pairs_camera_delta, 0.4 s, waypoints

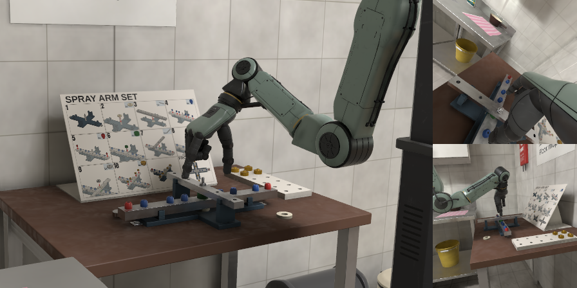R -22 64 1619, -4 98 21, -84 7 -53, 68, tips 19 -1 149, 20 118 150, 8 53 90, -13 48 80. Base. Camera 487, 3 -98 -19

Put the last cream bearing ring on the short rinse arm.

position x=+93 y=+11 z=+7 rotation rx=-0.6 ry=+7.7 rz=+1.1 grip=-23 thumb thumb_x=+0 thumb_y=+16 thumb_z=-7 index index_x=-1 index_y=-17 index_z=-1 middle middle_x=+0 middle_y=+0 middle_z=+0 ring ring_x=+0 ring_y=+1 ring_z=+0 | base forward=+0 left=+0 turn_left=+0.0
